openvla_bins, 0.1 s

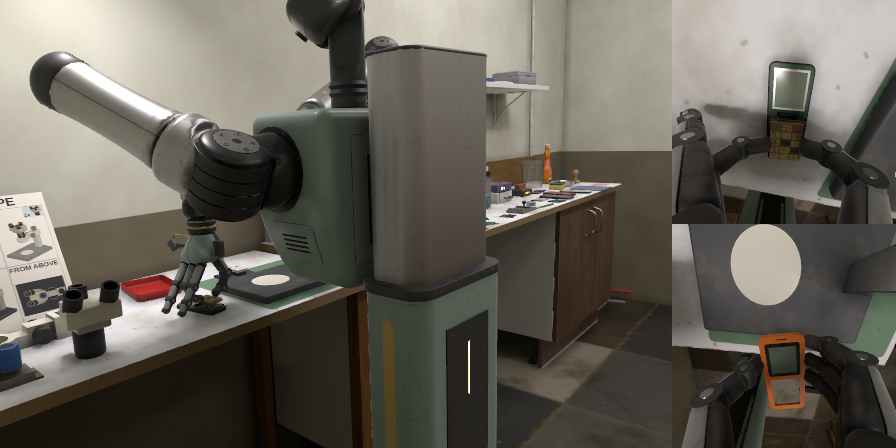R -66 73 1234, 5 98 18, 53 -18 83, 43, tips 0 -31 145, 23 30 147, 0 29 147, -23 29 147. L -276 162 1143, 4 99 16, 52 -16 84, 27, tips 0 25 129, 23 -93 137, 0 -20 131, -23 -93 137. Base. Camera 372, -4 -98 -17

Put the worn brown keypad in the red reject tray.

128 128 128 128 128 128 55 128 128 128 128 128 128 128 128 128 128 128 128 128 126 128 128 128 128 25 128 128 128 128 128 128 128 128 128 128 128 128 128 128 128
